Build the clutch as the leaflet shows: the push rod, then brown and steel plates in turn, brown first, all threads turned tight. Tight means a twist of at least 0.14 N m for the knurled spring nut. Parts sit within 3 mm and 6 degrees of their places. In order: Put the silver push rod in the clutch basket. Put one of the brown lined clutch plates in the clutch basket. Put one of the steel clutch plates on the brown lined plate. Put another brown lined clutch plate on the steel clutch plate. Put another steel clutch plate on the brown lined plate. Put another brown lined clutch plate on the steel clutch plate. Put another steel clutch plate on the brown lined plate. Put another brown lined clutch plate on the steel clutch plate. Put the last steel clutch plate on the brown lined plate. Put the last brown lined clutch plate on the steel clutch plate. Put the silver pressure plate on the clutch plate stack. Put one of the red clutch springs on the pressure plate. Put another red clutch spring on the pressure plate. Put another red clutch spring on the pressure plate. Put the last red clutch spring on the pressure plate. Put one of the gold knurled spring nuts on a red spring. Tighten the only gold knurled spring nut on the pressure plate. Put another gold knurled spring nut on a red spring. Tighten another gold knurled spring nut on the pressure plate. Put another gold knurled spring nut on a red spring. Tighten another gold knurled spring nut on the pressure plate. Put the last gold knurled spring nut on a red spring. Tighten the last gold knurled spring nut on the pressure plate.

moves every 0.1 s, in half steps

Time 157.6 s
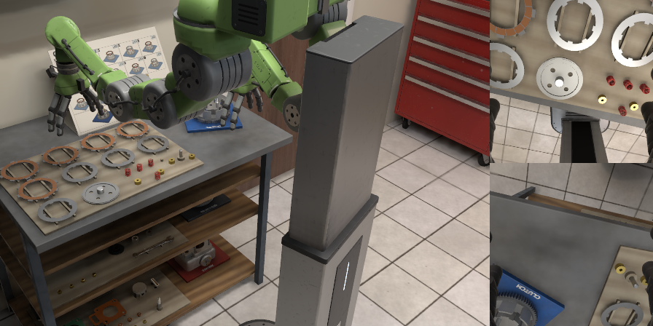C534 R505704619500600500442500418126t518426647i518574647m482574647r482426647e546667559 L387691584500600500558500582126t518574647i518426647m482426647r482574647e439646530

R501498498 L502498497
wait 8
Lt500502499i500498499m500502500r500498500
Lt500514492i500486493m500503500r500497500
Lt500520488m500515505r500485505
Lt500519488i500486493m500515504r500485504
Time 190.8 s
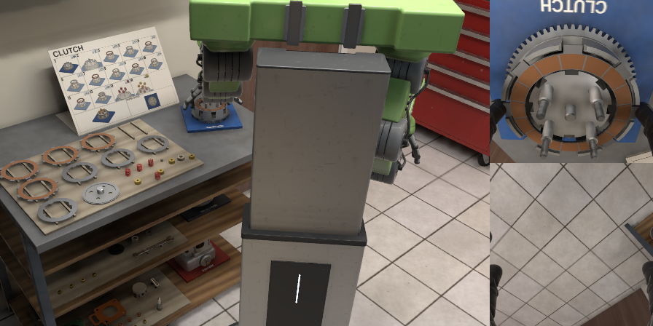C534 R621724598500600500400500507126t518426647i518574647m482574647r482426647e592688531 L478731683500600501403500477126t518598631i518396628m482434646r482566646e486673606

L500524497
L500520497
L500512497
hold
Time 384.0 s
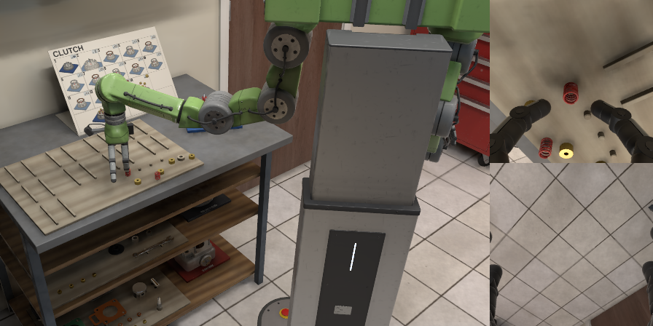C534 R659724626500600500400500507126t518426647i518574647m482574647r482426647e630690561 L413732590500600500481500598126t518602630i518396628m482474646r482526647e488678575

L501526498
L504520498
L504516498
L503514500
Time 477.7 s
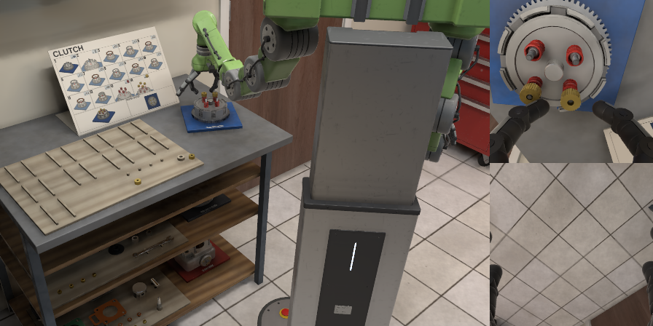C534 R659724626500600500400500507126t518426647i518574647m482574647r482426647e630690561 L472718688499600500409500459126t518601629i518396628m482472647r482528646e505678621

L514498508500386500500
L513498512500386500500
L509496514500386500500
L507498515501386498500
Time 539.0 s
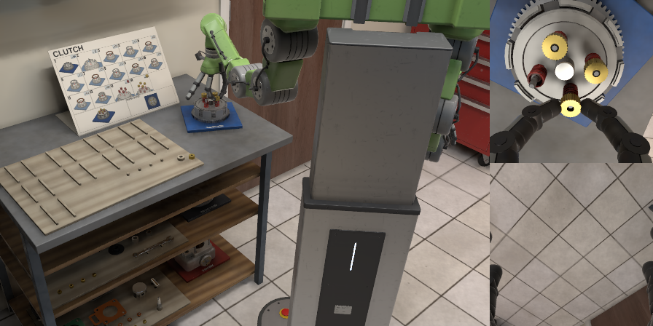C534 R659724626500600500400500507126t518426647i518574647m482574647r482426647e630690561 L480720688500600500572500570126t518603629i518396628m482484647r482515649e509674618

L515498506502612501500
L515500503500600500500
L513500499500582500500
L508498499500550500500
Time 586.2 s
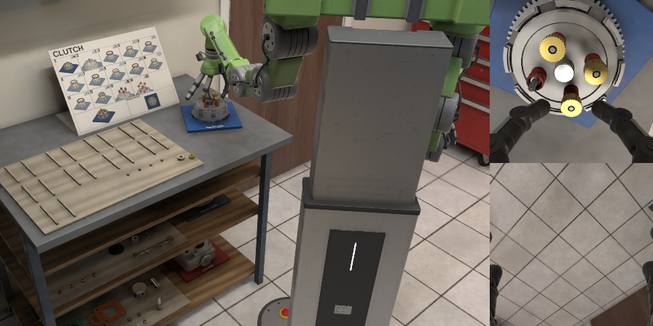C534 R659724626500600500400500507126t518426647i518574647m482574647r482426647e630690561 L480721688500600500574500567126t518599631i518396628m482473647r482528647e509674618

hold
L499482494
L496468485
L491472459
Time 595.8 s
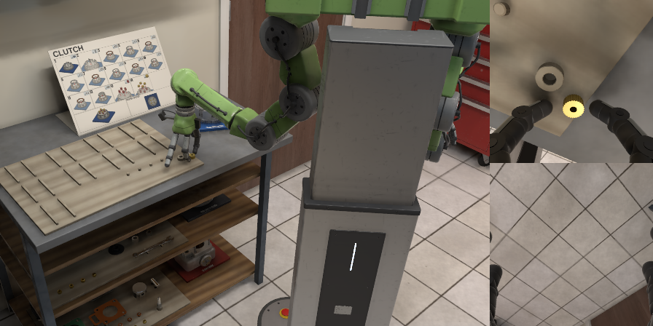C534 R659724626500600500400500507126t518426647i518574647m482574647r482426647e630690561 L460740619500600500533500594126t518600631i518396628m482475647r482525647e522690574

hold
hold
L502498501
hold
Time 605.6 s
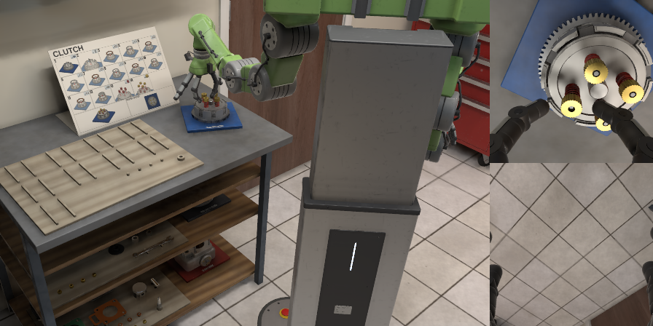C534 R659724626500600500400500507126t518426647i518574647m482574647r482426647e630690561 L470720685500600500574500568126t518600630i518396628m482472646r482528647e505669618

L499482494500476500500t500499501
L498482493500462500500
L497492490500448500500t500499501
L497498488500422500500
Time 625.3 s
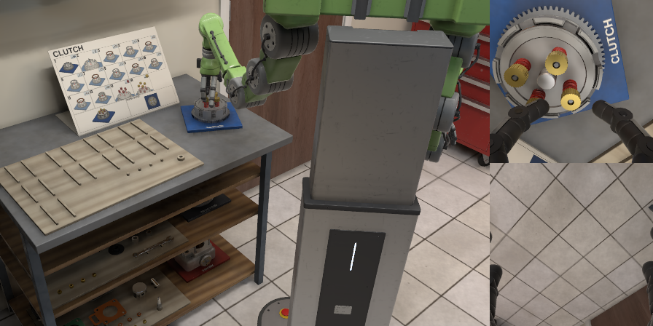C534 R659724626500600500400500507126t518426647i518574647m482574647r482426647e630690561 L477718682500600499488499401126t518601630i518396628m482472647r482528647e508682617

L497496515502382501500
L493496512502382501500
L490498510502384501500
L490500507501396498500
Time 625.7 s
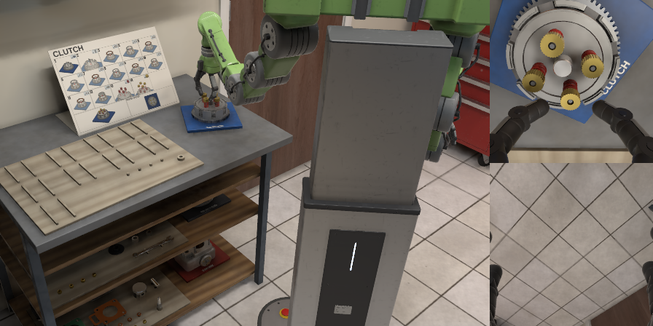C534 R659724626500600500400500507126t518426647i518574647m482574647r482426647e630690561 L476718685500600499573500432126t518601630i518396628m482472647r482528647e507680619

L489504505501416498500
L494510501502450501500
L498514499502480501500
hold
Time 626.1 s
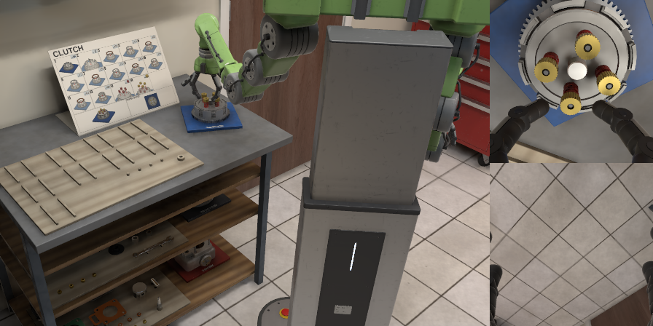C534 R659724626500600500400500507126t518426647i518574647m482574647r482426647e630690561 L474720686500600500594500466126t518601630i518396628m482472647r482528647e506680620

hold
L501498498
hold
hold
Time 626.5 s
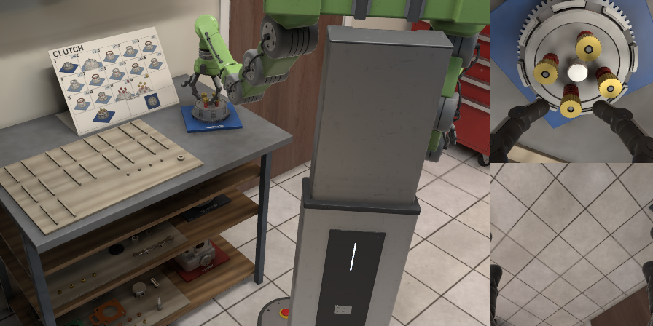C534 R659724626500600500400500507126t518426647i518574647m482574647r482426647e630690561 L474721686500600500594500466126t518601630i518396628m482472647r482528647e506680619

Lm500508500r500491500
Lm500507501r500493501
Lm500507501r500493501
Lm500508500r500492500
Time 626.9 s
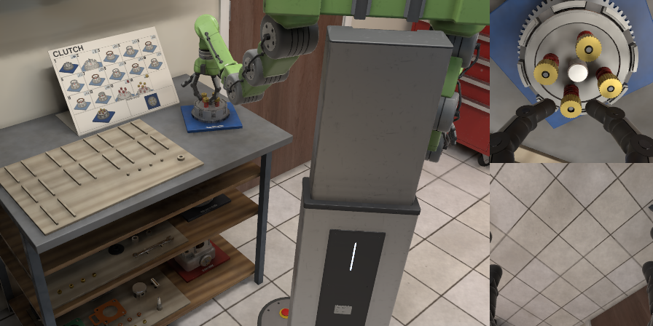C534 R659724626500600500400500507126t518426647i518574647m482574647r482426647e630690561 L474721686500600500594500466126t518601630i518396628m482479648r482521648e506680619

Lm500509499r500492499
hold
Lr500494499
Lm500508499r500491498
Lm500510498r500489497
Lm500511497r500488496
Lm500513495r500487495
hold
L502498497500506500500m500513495
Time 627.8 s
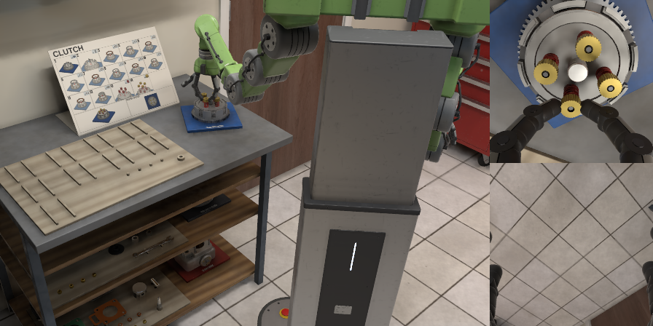C534 R659724626500600500400500507126t518426647i518574647m482574647r482426647e630690561 L474721686500600500594500466126t518601630i518396628m482485648r482516648e506680619

L506498495500532500500
L510498493500564500500
L514498488500592500500
L513498485500610500500
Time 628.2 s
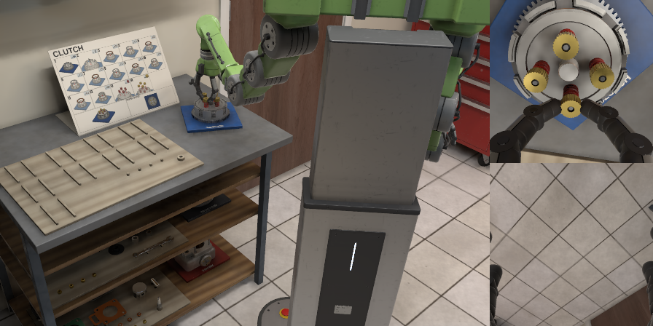C534 R659724626500600500400500507126t518426647i518574647m482574647r482426647e630690561 L476721686500600500580500439126t518601630i518396628m482485648r482515648e507681618

L511498481500616500500
L507498480500618500500
L502498480500618500500
L500498480500618500500
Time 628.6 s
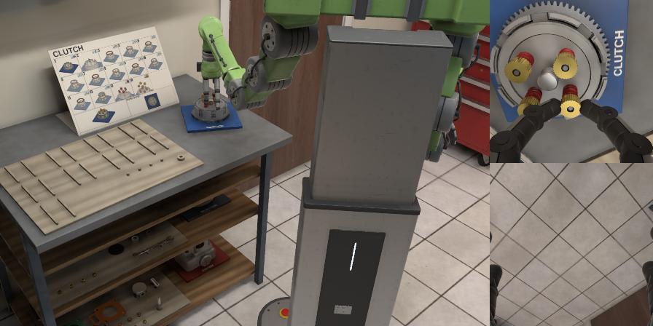C534 R659724626500600500400500507126t518426647i518574647m482574647r482426647e630690561 L477721682500600500510500400126t518601630i518396628m482484648r482515647e508683616

L497498480499618502500
L493498483499618502500
L489498485498618499500
L488498486498618499500
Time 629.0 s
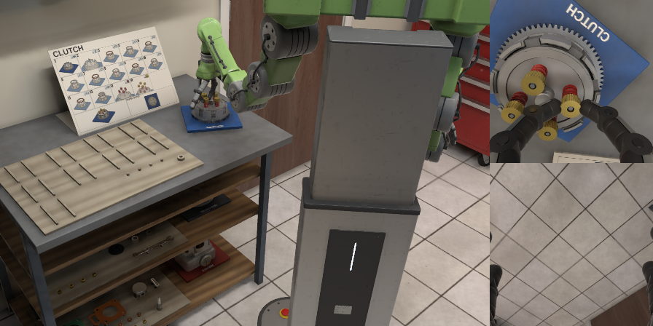C534 R659724626500600500400500507126t518426647i518574647m482574647r482426647e630690561 L476721679500600500425500434126t518601630i518396628m482484648r482515647e508683613

L485498489500618500500
L485498494500618500500
L484498498500618500500
L484498501500618500500
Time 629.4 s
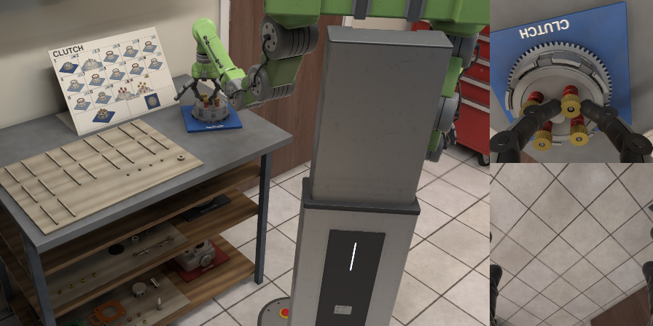C534 R659724626500600500400500507126t518426647i518574647m482574647r482426647e630690561 L473721678501600500400501501126t518601630i518396628m482485648r482515647e507681613

L485498504502618501500
L487498508502618501500
L490498510502618501500
L492498511500618500500
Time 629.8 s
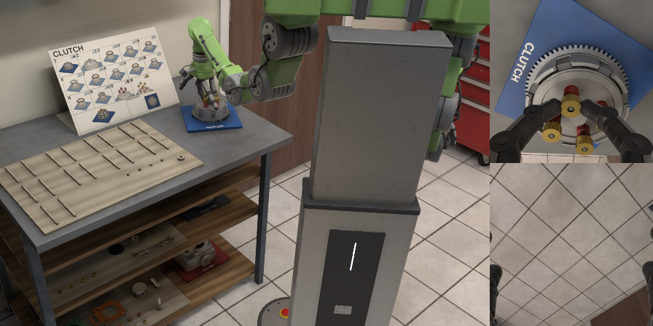C534 R659724626500600500400500507126t518426647i518574647m482574647r482426647e630690561 L469721679500600500442500582126t518601630i518396628m482485648r482515647e505678614

L495498514500618500500
L498498516502618501500
L504498515502618501500
L507496515500614500500
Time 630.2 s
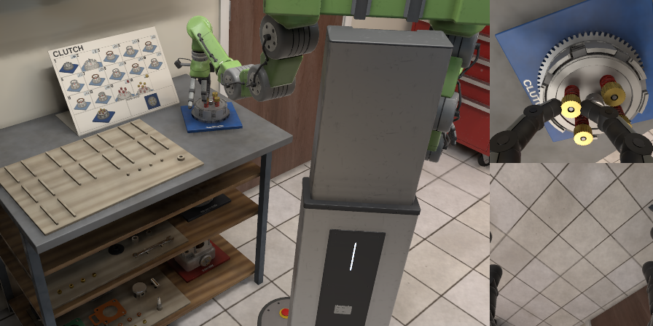C534 R659724626500600500400500507126t518426647i518574647m482574647r482426647e630690561 L469721683500600500523501597126t518601630i518396628m482485647r482515647e504674617

L509498511500602500500
L509498509501586498500
L508498503503552500500
hold
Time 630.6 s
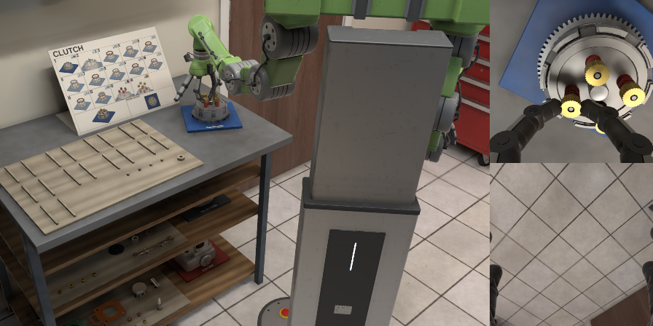C534 R659724626500600500400500507126t518426647i518574647m482574647r482426647e630690561 L470721685500600500573500568126t518601630i518396628m482485648r482515647e505671618

L502498497500502500500
hold
hold
Lm500492500r500508500
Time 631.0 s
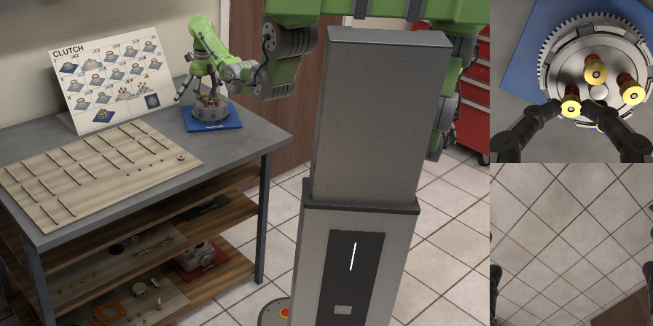C534 R659724626500600500400500507126t518426647i518574647m482574647r482426647e630690561 L470721685500600500574500567126t518601630i518396628m482485647r482515647e505671618

Lm500494499r500506499
hold
Lm500493499r500507499
Lm500492500r500508500
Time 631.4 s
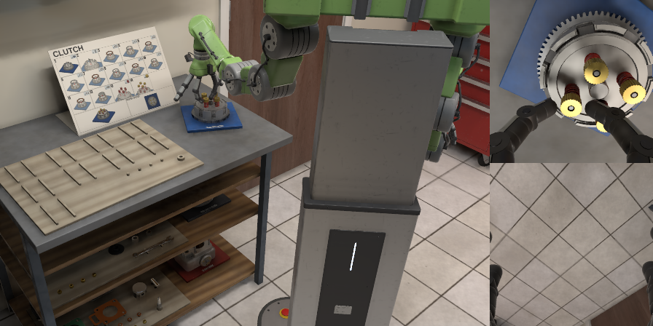C534 R659724626500600500400500507126t518426647i518574647m482574647r482426647e630690561 L470721685500600500574500567126t518601630i518396628m482479647r482522646e505671618

hold
Lr500504500
Lr500501500
hold
hold
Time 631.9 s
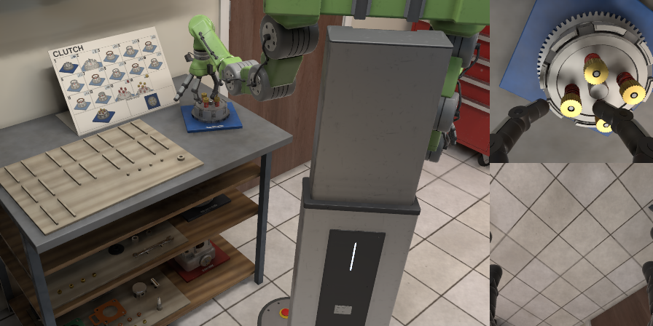C534 R659724626500600500400500507126t518426647i518574647m482574647r482426647e630690561 L470721685500600500574500567126t518601630i518396628m482472647r482528646e505671618

L500486497500488500500
L498476496500476500500
L498480493502462501500
L497492490500448500500
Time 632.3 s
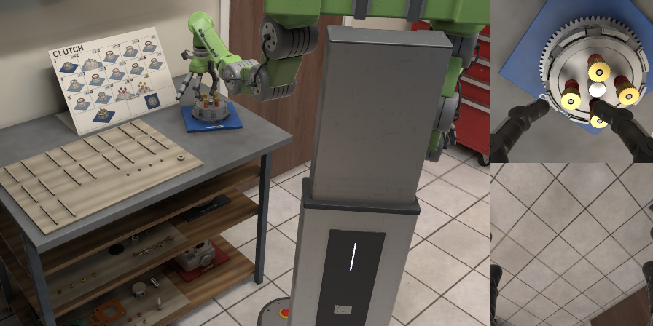C534 R659724626500600500400500507126t518426647i518574647m482574647r482426647e630690561 L469718684500600500559500581126t518601630i518396628m482472647r482528646e505671618

L495498486500422500500
L495496484500398500500
L498500479500386500500
L502498480500384500500
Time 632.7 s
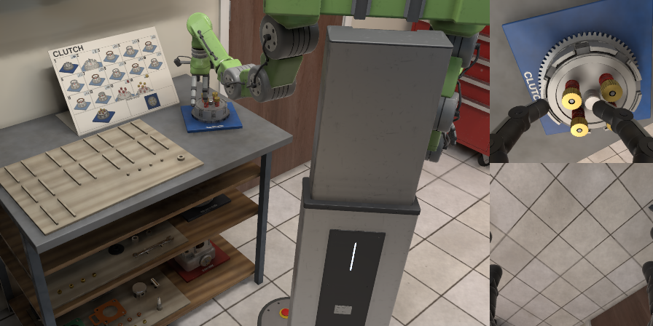C534 R659724626500600500400500507126t518426647i518574647m482574647r482426647e630690561 L469718682500600500502500600126t518601630i518396628m482472647r482528646e504674616

L506498482499382502500
L509498484499382502500
L513500485500384500500
L515498486500384500500
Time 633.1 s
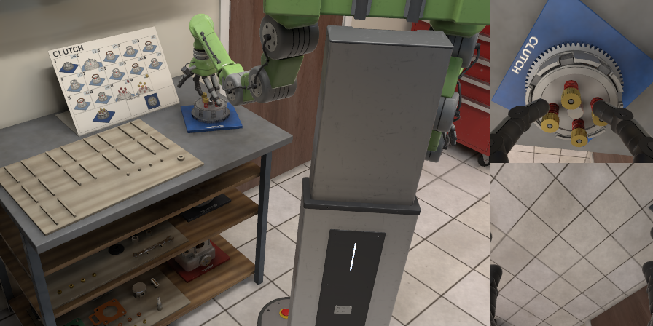C534 R659724626500600500400500507126t518426647i518574647m482574647r482426647e630690561 L470718678499600500420499560126t518601630i518396628m482472647r482528646e506678614

L517498490500382500500
L517498493500382500500
L518498496500382500500
L519498501498382499500
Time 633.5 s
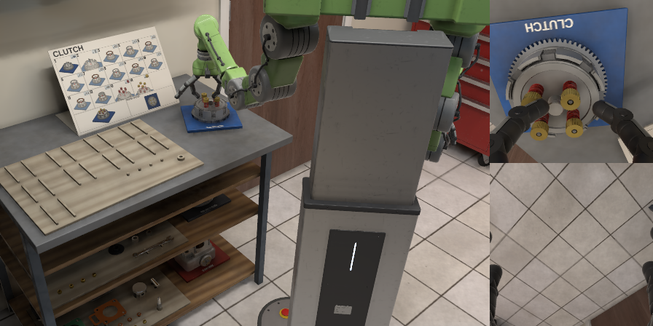C534 R659724626500600500400500507126t518426647i518574647m482574647r482426647e630690561 L473718677499600500400499491126t518601630i518396628m482472647r482528646e507681613

L518498506501384498500e505498506
L516498509500384500500e505494506
L513500509500382500500e504496508
L511498513500382500500
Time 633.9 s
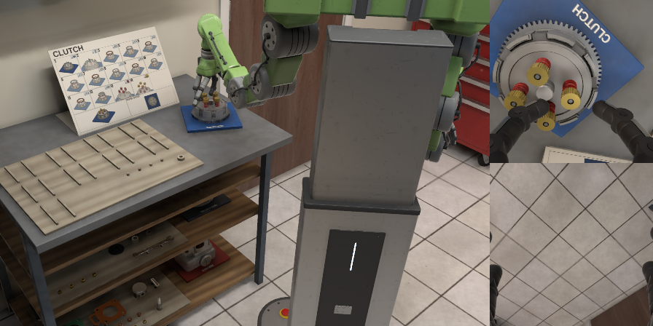C534 R659724626500600500400500507126t518426647i518574647m482574647r482426647e630690561 L477718680500600499449499414126t518601630i518396628m482472647r482528646e508681614

L508498513500382500500
L504496515502382501500
L501498516502382501500
L498498516502384501500
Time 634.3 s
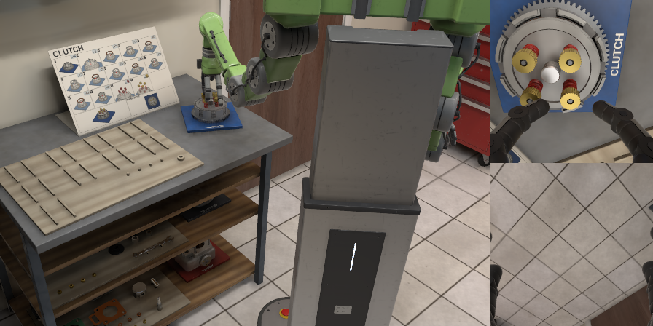C534 R659724626500600500400500507126t518426647i518574647m482574647r482426647e630690561 L477718683500600499530499404126t518601630i518396628m482472647r482528646e508681617

L492498514500382500500
L489498512502384501500
L490498507502396501500
L490502503502416501500
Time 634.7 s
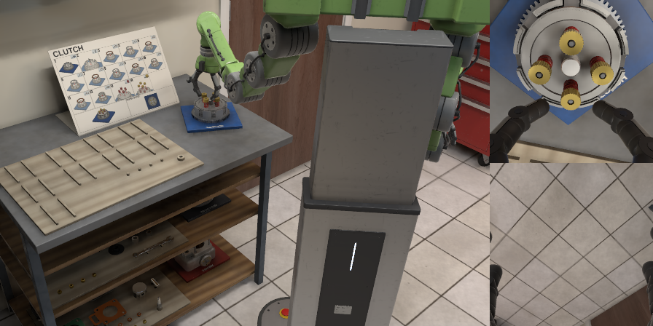C534 R659724626500600500400500507126t518426647i518574647m482574647r482426647e630690561 L475718686500600499588500452126t518601630i518396628m482472647r482528646e507679620

L494510501503450500500
L498516499502480501500
L501510498
hold
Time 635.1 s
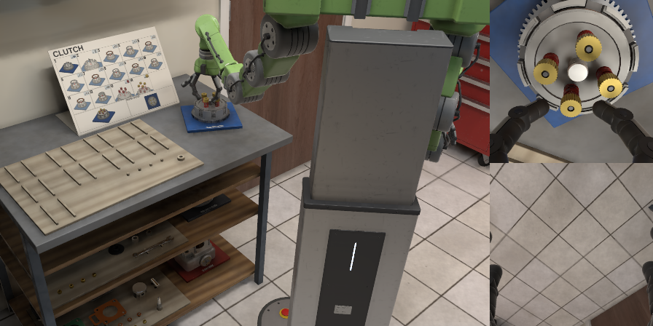C534 R659724626500600500400500507126t518426647i518574647m482574647r482426647e630690561 L474721686500600500594500466126t518601630i518396628m482472647r482528646e506680619

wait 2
Lm500507501r500493501
hold
Lm500508501r500493501
Lm500509500r500491500
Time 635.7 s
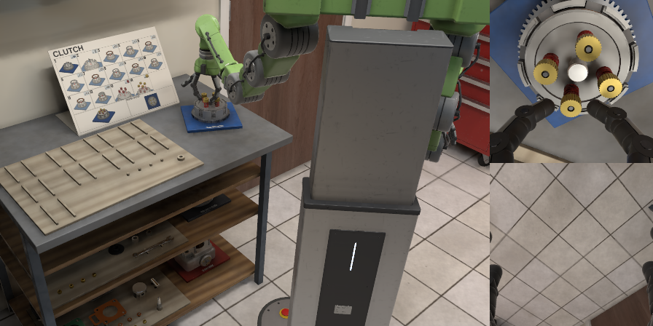C534 R659724626500600500400500507126t518426647i518574647m482574647r482426647e630690561 L474721686500600500594500466126t518601630i518396628m482477648r482523647e506680619

Lm500509499r500491499
hold
Lm500505499r500495499
Lm500508498r500492498
Lm500511497r500489497
Lm500513495r500488497
Lm500513495r500487496
Lm500513495r500487495
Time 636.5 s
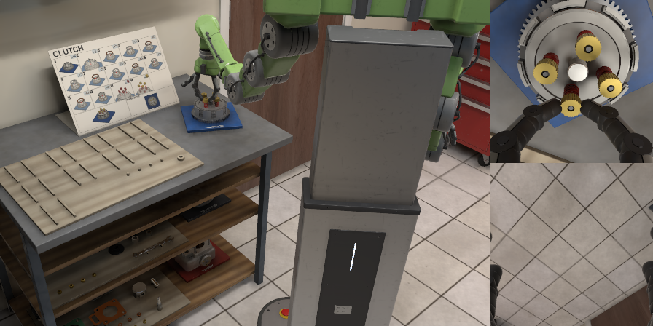C534 R659724626500600500400500507126t518426647i518574647m482574647r482426647e630690561 L474721686500600500594500466126t518601630i518396628m482484648r482516648e506680619

L502500497500504500500
L506500495501532498500
L510500493501566498500
L513500489500594500500
